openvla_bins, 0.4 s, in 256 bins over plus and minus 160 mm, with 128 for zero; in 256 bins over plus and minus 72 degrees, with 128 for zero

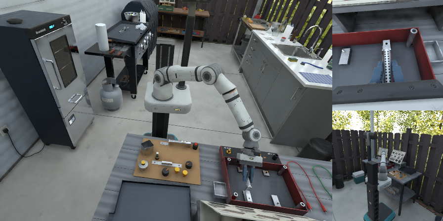R 404 344 873, -14 98 -11, -99 -14 3, 20. Base. Camera 1726, 7 -77 -63

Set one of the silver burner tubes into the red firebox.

130 126 133 129 130 127 1 128 128 128
